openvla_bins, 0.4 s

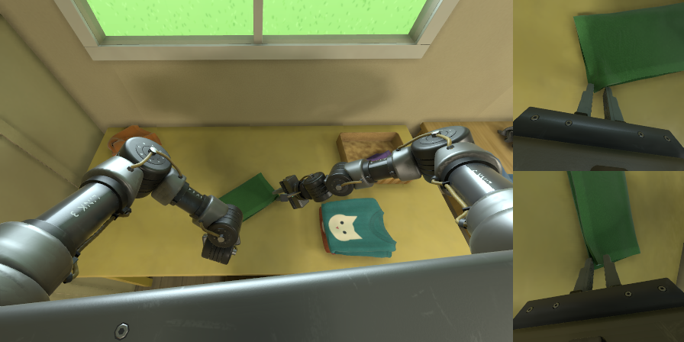R 82 95 853, -53 22 82, -48 -87 -8, 19. L -116 224 779, -8 12 99, 98 -17 10, 19. Base. Head -6 57. Camera 1605, 0 -54 -84

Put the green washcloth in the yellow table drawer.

140 131 112 122 132 126 67 134 135 110 128 125 123 67 128 128 128 128 128
